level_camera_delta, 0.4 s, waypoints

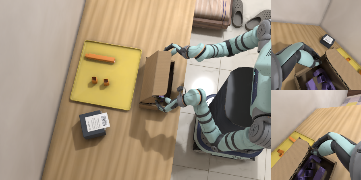R 111 1627 694, -81 49 -33, -17 34 92, 1, tips 12 33 104, 18 45 104, 3 48 106. L 76 1629 455, -71 47 53, 45 -28 85, 1, tips 13 -31 104, 17 -42 104, 2 -45 106. Base. Camera 2567, -2 95 30, 100 2 0

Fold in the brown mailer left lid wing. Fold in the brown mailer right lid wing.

R521537496506491524499t505517494i499492497m501490495 L516537497495495529499t501483494i500506498m502511495 B500500500
